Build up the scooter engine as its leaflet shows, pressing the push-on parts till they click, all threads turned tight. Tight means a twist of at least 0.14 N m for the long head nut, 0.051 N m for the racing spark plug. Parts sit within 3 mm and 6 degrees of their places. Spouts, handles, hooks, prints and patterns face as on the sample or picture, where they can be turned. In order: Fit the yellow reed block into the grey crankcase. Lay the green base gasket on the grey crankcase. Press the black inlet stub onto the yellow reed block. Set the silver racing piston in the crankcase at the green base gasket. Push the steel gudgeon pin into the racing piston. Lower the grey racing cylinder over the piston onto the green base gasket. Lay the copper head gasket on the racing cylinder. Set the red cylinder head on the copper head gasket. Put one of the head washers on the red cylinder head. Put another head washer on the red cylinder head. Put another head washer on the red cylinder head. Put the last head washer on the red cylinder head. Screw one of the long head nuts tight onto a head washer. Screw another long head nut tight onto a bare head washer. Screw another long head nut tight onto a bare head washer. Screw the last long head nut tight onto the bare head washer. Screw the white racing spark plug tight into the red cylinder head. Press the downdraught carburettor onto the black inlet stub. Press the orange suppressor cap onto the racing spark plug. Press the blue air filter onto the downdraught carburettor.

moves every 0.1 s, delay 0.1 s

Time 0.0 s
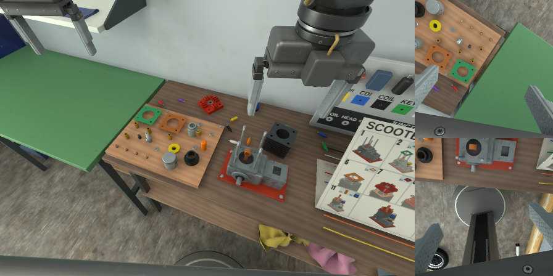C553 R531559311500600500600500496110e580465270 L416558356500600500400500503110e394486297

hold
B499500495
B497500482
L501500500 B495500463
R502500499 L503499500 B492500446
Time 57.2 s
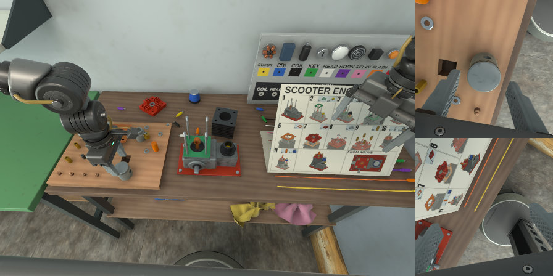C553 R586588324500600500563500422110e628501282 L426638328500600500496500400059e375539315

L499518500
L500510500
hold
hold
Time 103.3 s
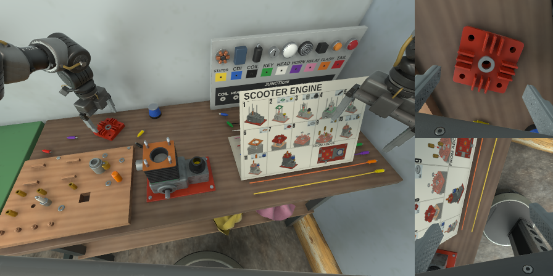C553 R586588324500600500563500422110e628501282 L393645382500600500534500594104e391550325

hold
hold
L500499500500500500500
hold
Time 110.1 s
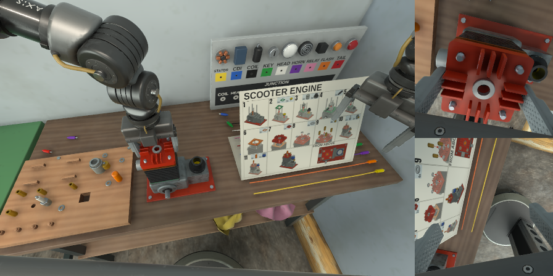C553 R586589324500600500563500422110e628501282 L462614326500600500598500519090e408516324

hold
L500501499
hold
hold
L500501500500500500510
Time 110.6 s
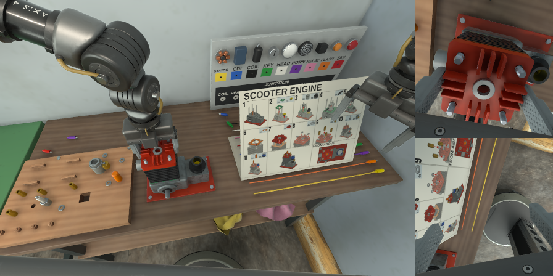C553 R586588324500600500563500422110e628501282 L462615326500600500598500519090e408517325

L500501500500500500509
hold
hold
hold
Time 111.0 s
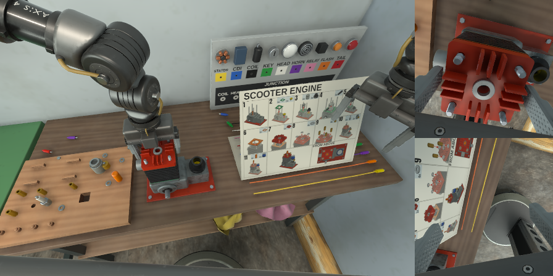C553 R586589324500600500563500422110e628501282 L462616326500600500598500519099e408518325

hold
L499489499
L499477500500501500500
L498467500500505500500
L494465499500509500460e490474484
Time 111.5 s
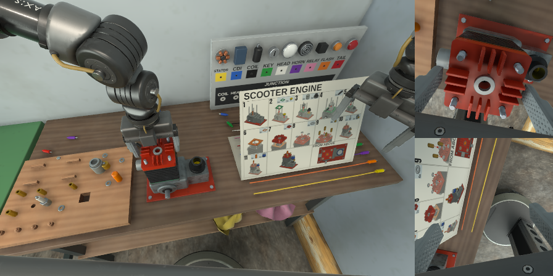C553 R586589324500600500563500422110e628501282 L462610326500600500598500517099e406512322

L483471498500513500460e480477481
L471480497500516500460
L459495495500517500460
L453507495500517500460
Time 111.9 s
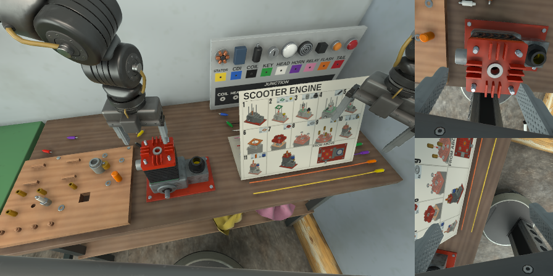C553 R586589324500600500563500422110e628501282 L454599325500600500600500498073e395506315

L450517495499517500464
L451522495500517500500
L455528495500516500500e461524484
L458533495500517501500
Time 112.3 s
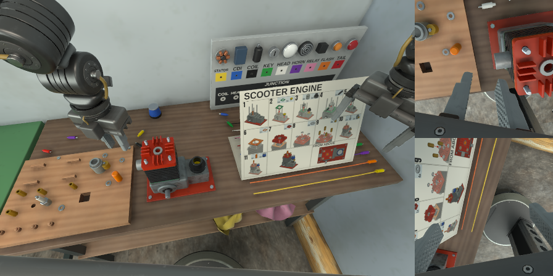C553 R586588324500600500563500422110e628501282 L434606322501600500597499474029e377515307

L463537496500517501500
L468543496500517500500
L475547497500517500500
L480550498501517500500
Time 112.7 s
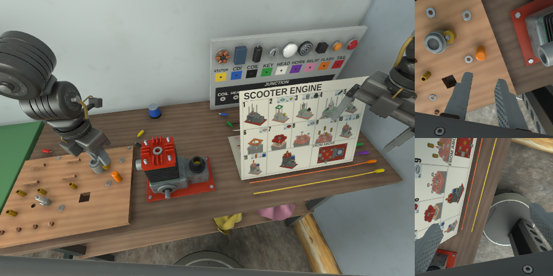C553 R586588324500600500563500422110e628501282 L420622321500600499588499453029e367529304

L487549499501517500500
L492546499500517500500e496539503
L496536500500517500500e500530504
L498525500501516500500
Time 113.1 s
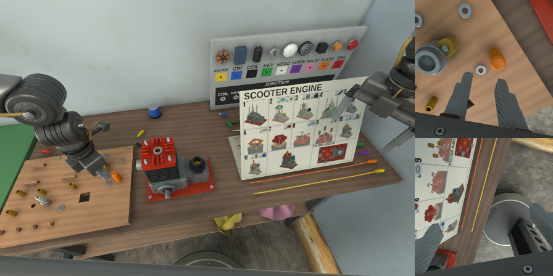C553 R586588324500600500563500422110e628501282 L415642320500600499574499433029e364544305

L500512500501510500500
hold
L501499500500501500500
hold
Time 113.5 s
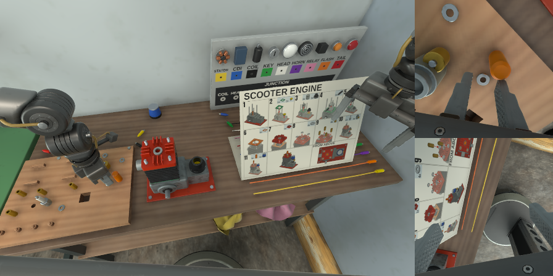C553 R586589324500600500563500422110e628501282 L415647320500600500566500424029e365546306

hold
L499506500
L499513499
L499515499
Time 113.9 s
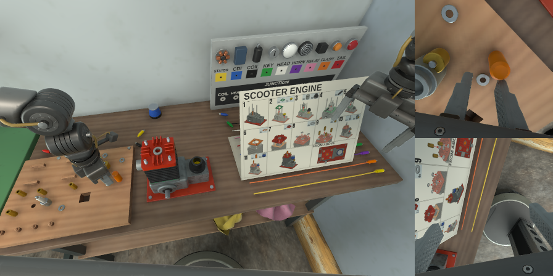C553 R586589324500600500563500422110e628501282 L414648320500600500565500424029e365548306

L500512500
L500507500
hold
L500501499500500500484
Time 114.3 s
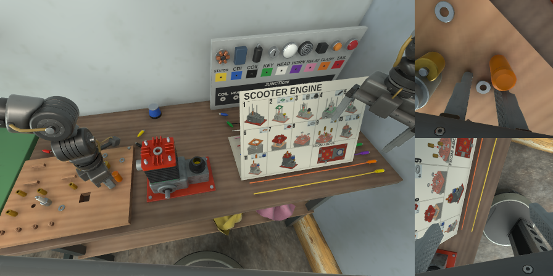C553 R586589324500600500563500422110e628501282 L414652320500600500565500424029e365550306

hold
hold
hold
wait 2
L500488500
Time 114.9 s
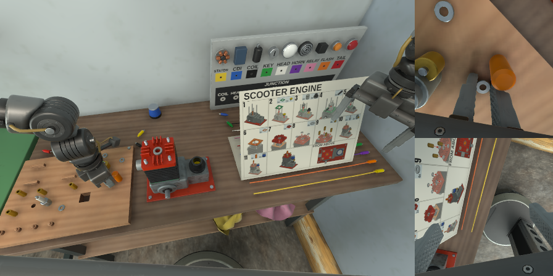C553 R586589324500600500563500422110e628501282 L414652320500600500565500424018e365550306

L501474500
L503457501500498500500
L505447501500496500500e501464495
L509442502500494500500e505459496
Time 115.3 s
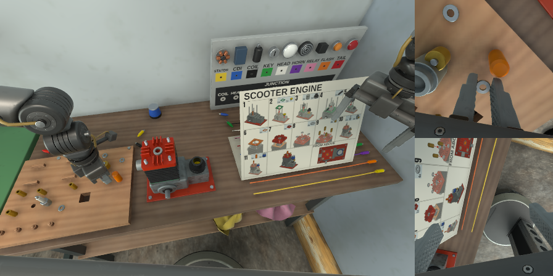C553 R586588324500600500563500422110e629501282 L415640320500600500566500425018e364540304

L514444503500492501500
L521447506499492501500
L527452508499492500500
L533461510499492500500
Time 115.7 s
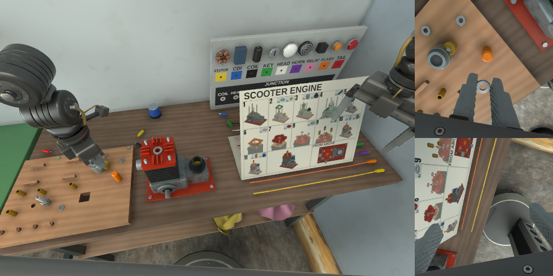C553 R586588324500600500563500422110e628501282 L422618322500600500574500432018e369525305

L538469511500492500500
L544478512500492500500e541476521
L550484514500492500500
L554490515
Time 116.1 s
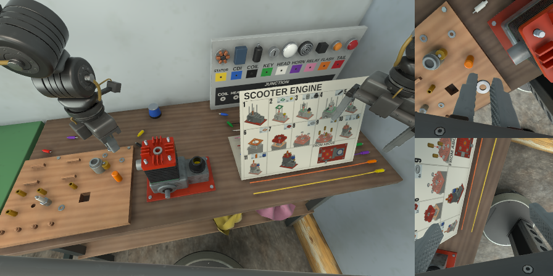C553 R586588324500600500563500422110e628501282 L438606327499600500581500442018e385515313

L556494516
L555497516
L551499514e549497517
L539503510
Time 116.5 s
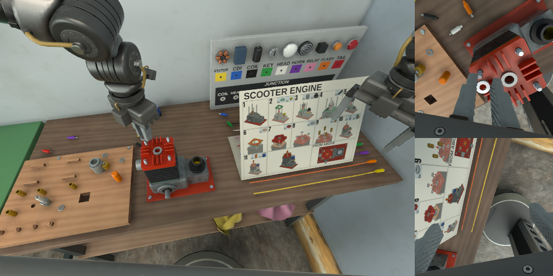C553 R586588324500600500563500422110e628501282 L460604333499600499583500444018e406513323

L526506507
L512505503
hold
L499501500
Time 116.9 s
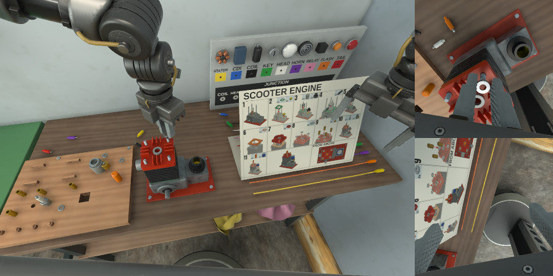C553 R586589324500600500563500422110e628501282 L469605336499600500583500444018e413514325

hold
L500500500
L500500500
L499502500
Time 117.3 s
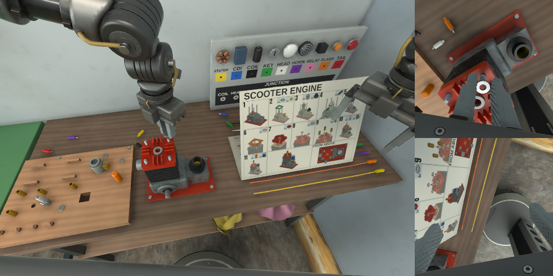C553 R586588324500600500563500422110e628501282 L469605336500600500583500444018e413514325

L499505500
L499507500
L500508500
L500508499
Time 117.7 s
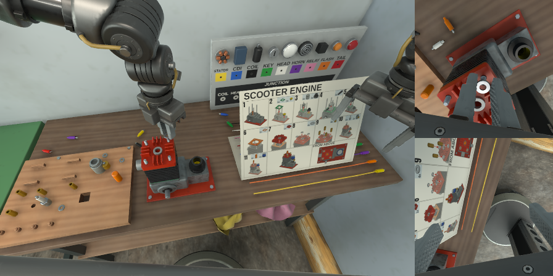C553 R586588324500600500563500422110e628501282 L469608336500600500583500444018e413516326

L500509499
L500511500
L500510500
hold
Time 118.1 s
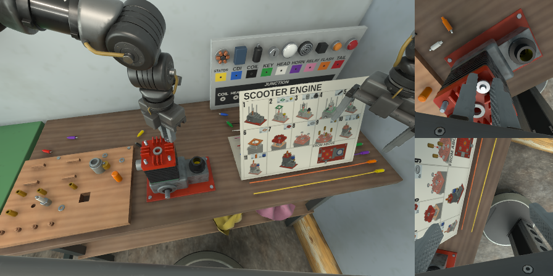C553 R586588324500600500563500422110e628501282 L469612336500600500583500444018e414519327

hold
hold
L500500499500499500510
L500500500500499500505
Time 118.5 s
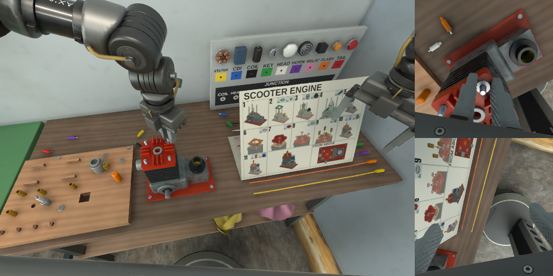C553 R586588324500600500563500422110e628501282 L469612336500600500583500444018e413519327

hold
L500500500
hold
hold
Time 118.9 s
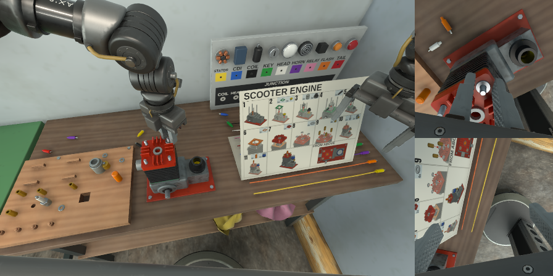C553 R586588324500600500563500422110e628501282 L469612336500600500583500444023e414519327

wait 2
L500489500
L499477500500498500507
L496467501500493500500
L492465501500488500500e489474486
